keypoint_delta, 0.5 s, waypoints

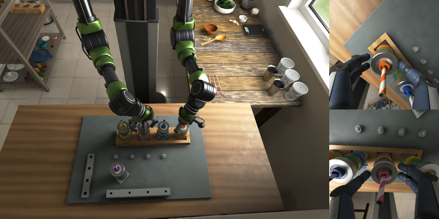R -49 805 377, -1 100 -1, -98 -1 -19, 60, tips 0 -39 145, 12 38 147, -12 38 146. L 140 805 384, 1 100 2, -68 2 -73, 61, tips 0 39 145, 12 -39 147, -12 -39 147. Base. Camera 1808, 5 86 51, 100 -6 0

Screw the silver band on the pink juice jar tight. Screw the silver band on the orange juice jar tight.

R500499499472500535529501466t500504500i500493500m500493500 L500500500542499489456501505t500493500i500507500m500507500 B500500500
